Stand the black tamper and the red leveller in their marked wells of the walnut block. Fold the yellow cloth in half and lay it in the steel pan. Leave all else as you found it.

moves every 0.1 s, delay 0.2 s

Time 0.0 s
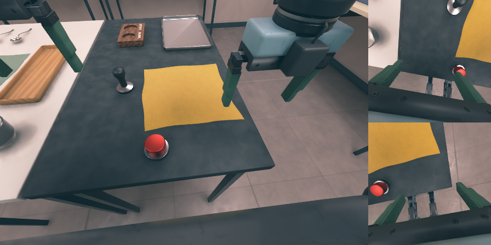C554 R534550303500600500599500511110e608509290 L437536309500600500599500511110e380503261

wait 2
B499498503
B499495506
B498493508
B497491510
B497489513
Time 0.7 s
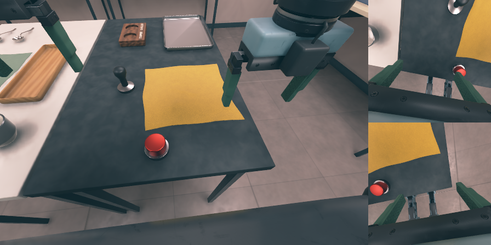C554 R534550303500600500599500511110e608509290 L437536309500600500599500511110e380503261

B497487516
B496484518
B495482521
B494480523
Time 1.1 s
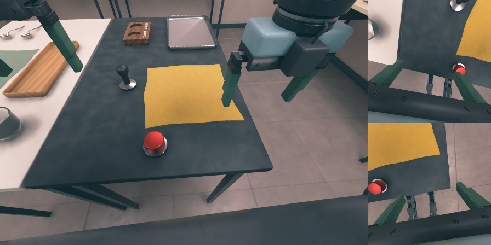C554 R534550303500600500599500511110e609509290 L437536309500600500599500511110e380503261

B494479525
B494477528
B494475530
B493473532
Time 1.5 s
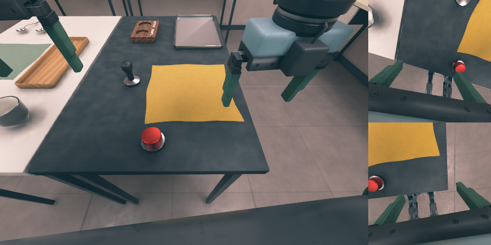C554 R534550303500600500599500511110e608509290 L437536309500600500599500511110e380504261

B493471534
B492470535
B492469537
B492467539
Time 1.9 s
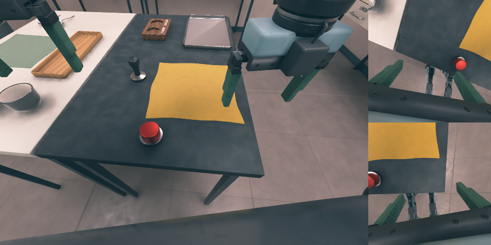C554 R534550303500600500599500511110e608509290 L437536309500600500599500511110e380504261

B491465541
B491465541
B491464543
B491463544
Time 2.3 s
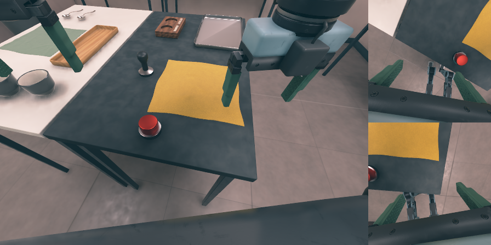C554 R534550303500600500599500511110e608509290 L437536309500600500599500511110e380504261

B491461545
B490461546
B490460547
B490460547
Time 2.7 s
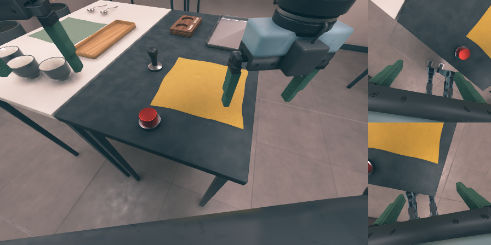C554 R534550303500600500599500511110e608509290 L437536309500600500599500511110e380503261

B490460547
B490460548
B490459548
B490459547
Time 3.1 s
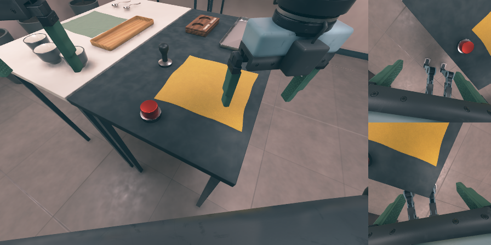C554 R534550303500600500599500511110e608509290 L437536309500600500599500511110e380504261

B490459547
B491460547
B491461547
B490461546
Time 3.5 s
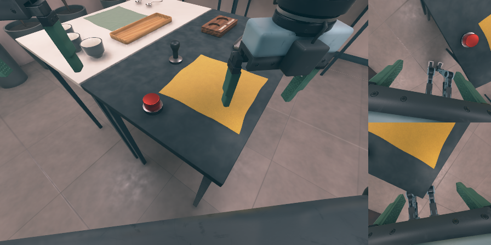C554 R534550303500600500599500511110e608509291 L437536309500600501599500511110e380504261

B490462545
B491462544
B491463544
B491464543
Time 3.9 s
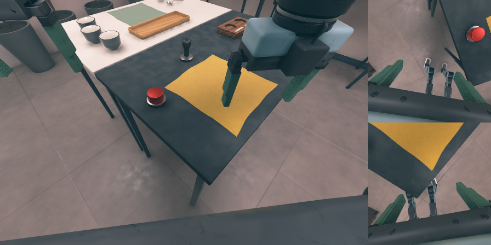C554 R534550303500600500599500511110e608509291 L437536309500600501599500511110e380504262

B491466541
B492467539
B492468537
B492469536
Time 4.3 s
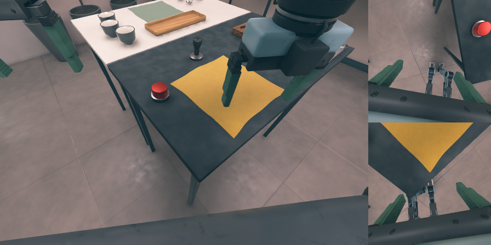C554 R534550303500600500599500511110e608509291 L437536309500600501599500511110e380504262

B492471534
B493473532
B494475530
B494476528
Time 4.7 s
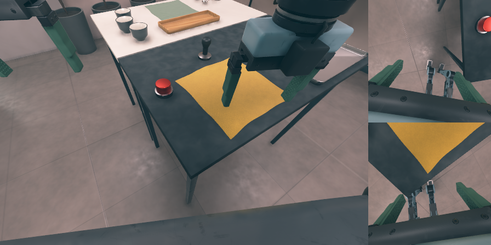C554 R534550303500600500599500511110e608509291 L437536309500600501599500511110e380504261

B494478526
B494480524
B495482522
B496484519
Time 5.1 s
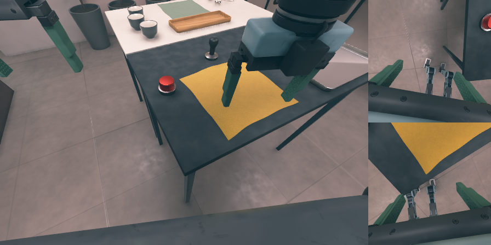C554 R534550303500600500599500511110e608509290 L437536309500600500599500511110e380504261

B496486516
B497488514
B498491511
B498493509
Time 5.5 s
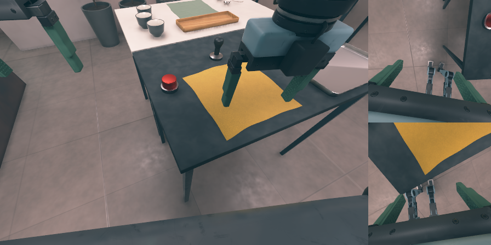C554 R534550303500600500599500511110e608509290 L437536309500600500599500511110e380504261

B498495506
B499497503
B500498501
B500497502
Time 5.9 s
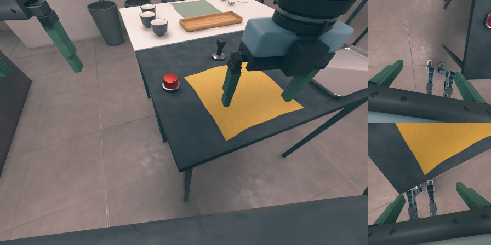C554 R534550303500600500599500511110e608509290 L437536309500600500599500511110e380504261

B501495505
B502491508
B502487511
B503483514
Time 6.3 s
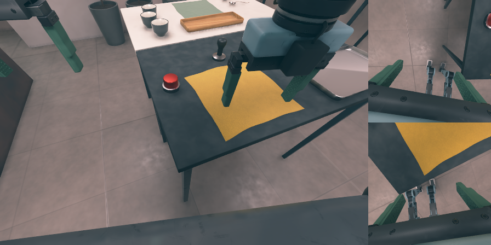C554 R534550303500600500599500511110e609509290 L437536309500600500599500511110e380504261

B503480516
B504477519
B505475521
B505473523
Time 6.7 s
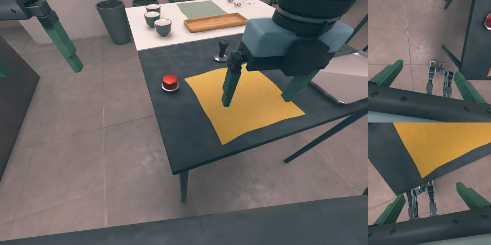C554 R534550303500600500599500511110e608509290 L437536309500600500599500511110e380504261

B505470525
B506468527
B506466528
B506464529
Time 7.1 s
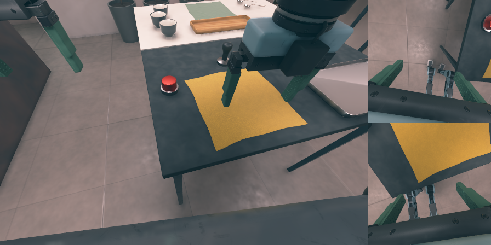C554 R534550303500600500599500511110e608509291 L437536309500600501599500511110e380504262

B507463531
B508463532
B507462532
B507462532
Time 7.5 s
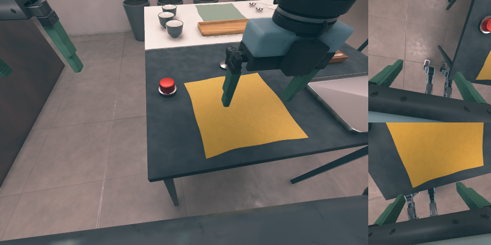C554 R534550303500600500599500511110e608509291 L437536309500600501599500511110e380504261

B507462532
B507462531
B507462531
B507464530
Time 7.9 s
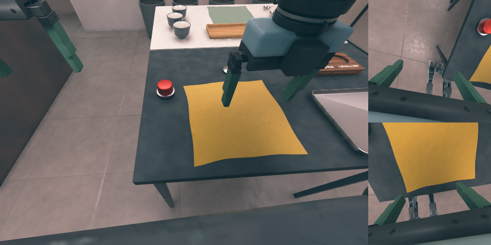C554 R534550303500600500599500511110e608509290 L437536309500600500599500511110e380504261

B507465529
B506467528
B506468527
B505471525
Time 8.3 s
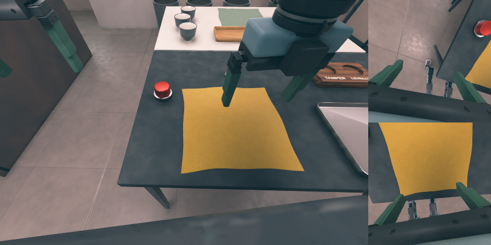C554 R534550303500600500599500511110e608509290 L437536309500600500599500511110e380503261

B505473522
B504476520
B504479518
B503482515
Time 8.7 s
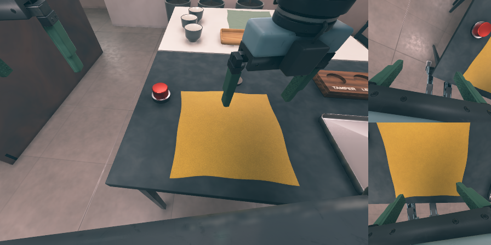C554 R534550303500600500599500511110e608509290 L437536309500600500599500511110e380503261

B503485512
B502488510
B501491507
B501495504
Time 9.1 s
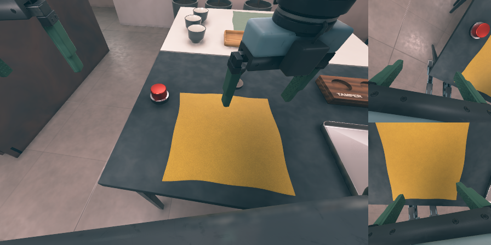C554 R534550303500600500599500511110e608509290 L437536309500600500599500511110e380503261

hold
hold
hold
hold
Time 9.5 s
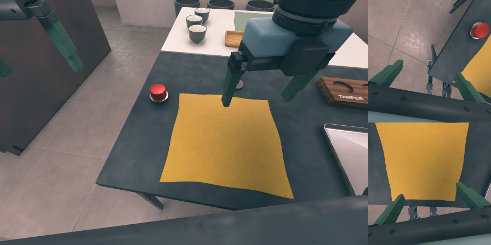C554 R534550303500600500599500511110e608509290 L437536309500600500599500511110e380503261

hold
hold
hold
R502502512500501500496
R505504525500502500489
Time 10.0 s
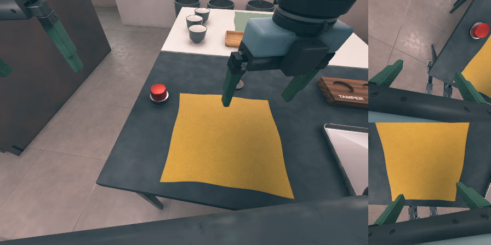C554 R534550303500600500599500511110e608509290 L437536309500600500599500511110e380503261

R509507538500504500500
R511509547500505500494e498509505
R511509552500505500500e495507506
R510509553500505500493e491506508
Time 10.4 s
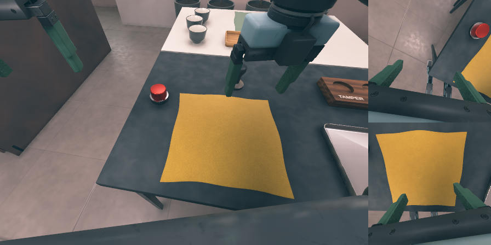C554 R537552316500600500600500506093e608512292 L437536309500600500599500511110e380503261

R511509553501505500500
R511509553501505500493
R511509553501505500500
R510509551501505500496
